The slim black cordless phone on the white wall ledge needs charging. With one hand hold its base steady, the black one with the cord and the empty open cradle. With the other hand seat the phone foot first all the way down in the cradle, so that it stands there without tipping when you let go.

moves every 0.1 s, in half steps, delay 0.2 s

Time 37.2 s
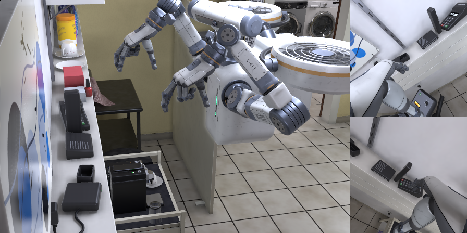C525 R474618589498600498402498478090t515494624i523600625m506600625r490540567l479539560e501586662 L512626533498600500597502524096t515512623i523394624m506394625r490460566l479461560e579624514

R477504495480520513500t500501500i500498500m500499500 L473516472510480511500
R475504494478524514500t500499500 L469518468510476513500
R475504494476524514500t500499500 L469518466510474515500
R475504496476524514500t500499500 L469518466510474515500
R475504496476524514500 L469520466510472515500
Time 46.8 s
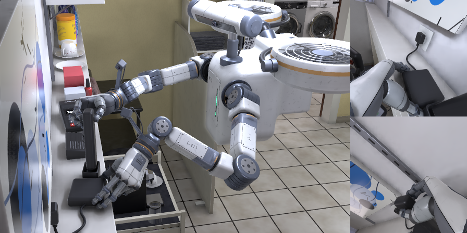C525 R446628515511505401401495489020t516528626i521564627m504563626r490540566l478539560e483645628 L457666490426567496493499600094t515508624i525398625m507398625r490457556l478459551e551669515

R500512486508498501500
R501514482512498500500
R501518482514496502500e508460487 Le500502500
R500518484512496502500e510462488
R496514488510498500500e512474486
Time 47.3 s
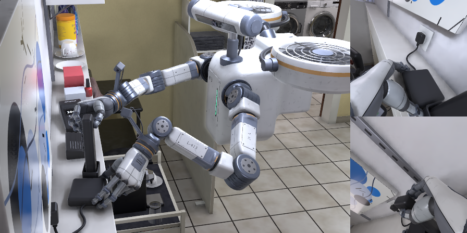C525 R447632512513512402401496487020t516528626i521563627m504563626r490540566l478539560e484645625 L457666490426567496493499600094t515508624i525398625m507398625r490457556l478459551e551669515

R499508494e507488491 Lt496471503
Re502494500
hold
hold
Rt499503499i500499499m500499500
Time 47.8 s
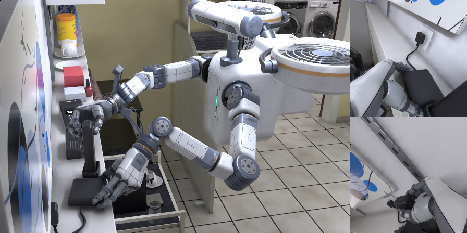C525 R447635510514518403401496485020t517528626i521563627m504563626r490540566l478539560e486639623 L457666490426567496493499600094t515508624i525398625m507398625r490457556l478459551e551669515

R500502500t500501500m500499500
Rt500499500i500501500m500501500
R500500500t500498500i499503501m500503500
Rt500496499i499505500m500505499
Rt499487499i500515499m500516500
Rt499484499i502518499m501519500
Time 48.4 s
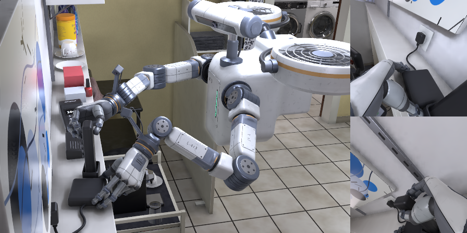C525 R447635510514518403401496485026t517525626i521566627m504565626r490540566l478539560e486639623 L457666490426567496493499600094t515508624i525398625m507398625r490457556l478459551e550670515

Rt499488499m502514500 Lt496472503i498521503
Rt499495499i502506499
hold
Ri501500500
hold
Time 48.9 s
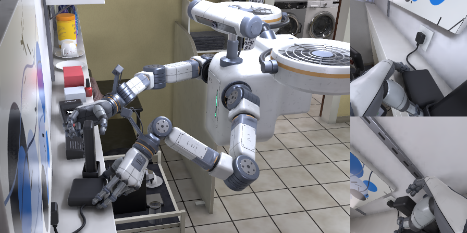C525 R447635510514518403401496485060t515509624i523585625m506584626r490540566l478539560e486639623 L457666490426567496493499600095t515508624i525398625m507398625r490457556l478459551e550670515

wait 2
R498500502
R497494517 Lt496473503
R496488537e467490546
R497478559502500500500e456474569
R501472575e455468586
R513470583e461466589
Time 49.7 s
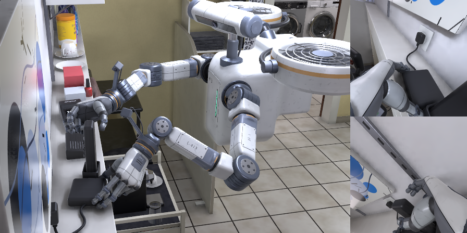C525 R446633515514518403401496485061t515509624i523585626m506585626r490540566l478539560e483639628 L457666490426567496493499600095t515508624i525399625m507399626r490457556l478459551e551669515

R522468580
R522474563 L495504493t496474503
R516480540 L487506484498498498500
R509490519 L484506478i498518502m500516500
L485506480498498500500t497473504i499515502m500514501
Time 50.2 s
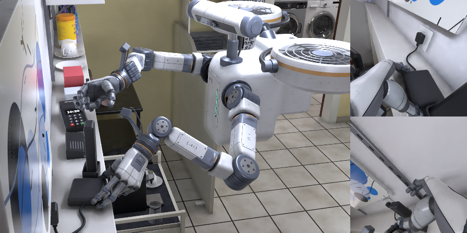C525 R449625533514518403401496485061t515509624i523585626m506585626r490540566l478539560e473632649 L457666489426567496494499600095t515509624i525400625m507400626r490457556l478459551e550669515

R497502496 L490506485t498474504i499514502m500513501
Lt499475504i499513502
Lm500512500
L498506498m500513500
hold
hold
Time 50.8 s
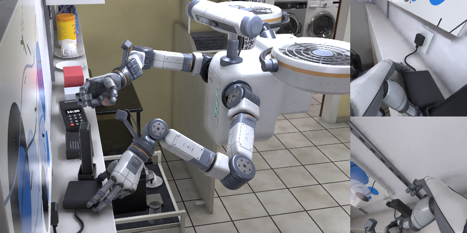C525 R451624536514519403401495485061t515509624i523585626m506585626r490540566l478539560e473631652 L455666486426567495492499600095t514511623i524401626m507401626r490457556l478459551e548669515

R498502498
R495502497
hold
Lt500474504i498514502
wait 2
Lt496511496i502487496m501486498
Lt495519490i503483494m501482496
Lt495522488i503483493m501482496
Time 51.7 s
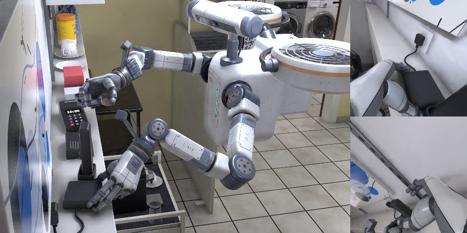C525 R450624536514519403401496485061t515509624i523585626m506585626r490540566l478539560e473631652 L455666486426567495493499600095t514511623i524401626m507401626r490457556l478459551e548669515

Lt497512493i501488494m500489497
Lt500497502i498497499m498496500
Lt502489507i496502501m497500501
Lt502489506
Lt501493503
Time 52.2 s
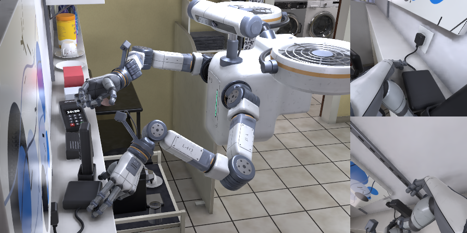C525 R450624536514519403401496485061t515509624i523585626m506585626r490540566l478539560e473631652 L454667485426567494492500600096t509530614i526380618m507380622r490457556l478459551e548670515

Li499498499m499502500
Lm498502501
Lt502499501m497503501
Lt508499501m497503500
Lt510498501
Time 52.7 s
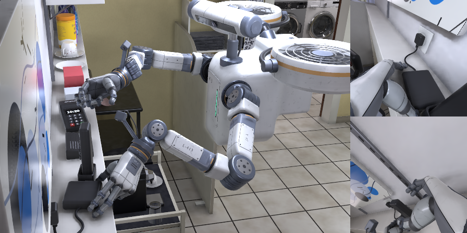C525 R450624536514519403401496485061t515509624i523585626m506585626r490540566l478539560e473631652 L454667486426567494492500600096t511519620i523385620m505382623r490457556l478459551e548670515

L502490500t503500500m498502500
L508472501t498499501m499500501
L524454500501500504500t494500500m501499501
L542444500501500508500t494500500m502498500
L560448497500502512500
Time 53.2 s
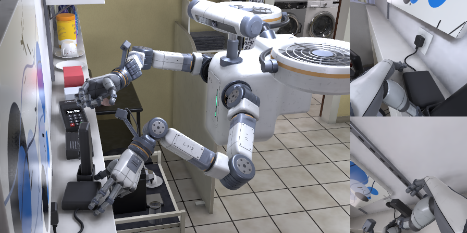C525 R450624536514519403401496485061t515509624i523585626m506585626r490540566l478539560e473631652 L455665486426567494492500600096t518518621i522385620m502384623r490457556l478459551e548668515

L568456498500504516500
R502500500 L559466499500502514500
L540474500500502510500
L520488499499500506500
L508496499
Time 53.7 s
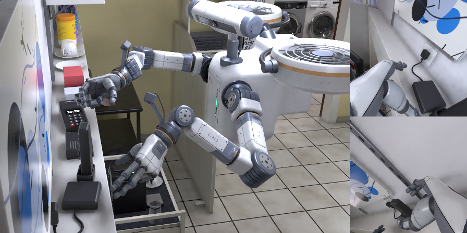C525 R450624536514519403401496485061t515509624i523585626m506585626r490540566l478539560e473631652 L468652486419559495494500600096t511517621i522385620m504382624r490457556l478459551e562665513

L502500498500500500500
R500500500
L500500500
hold
hold
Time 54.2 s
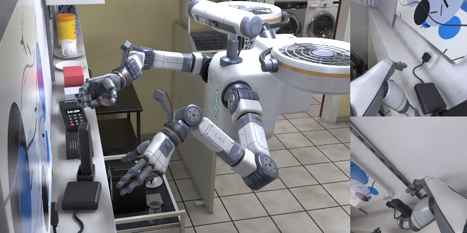C525 R450624536514519403401496485061t515509624i523585626m506585626r490540566l478539560e473631652 L472650486417556495494500600096t511517621i522385620m504382624r490457556l478459551e563668514

hold
hold
hold
hold
hold
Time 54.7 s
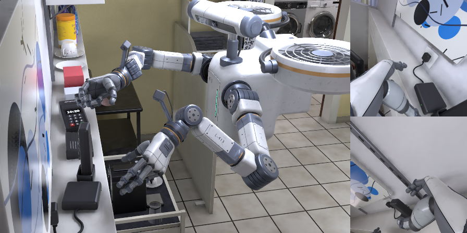C525 R450624536514519403401496485061t515509624i523585626m506585626r490540566l478539560e473631652 L472649486417556495494500600096t511517621i522385620m504382624r490457556l478459551e563668514

hold
hold
hold
hold
hold
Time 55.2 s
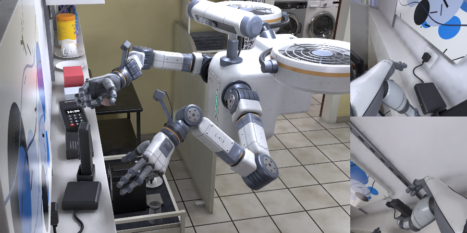C525 R450624536514519403401496485061t515509624i523585626m506585626r490540566l478539560e473631652 L472649486417556495494500600096t511517621i522385620m504382624r490457556l478459551e563668514

done
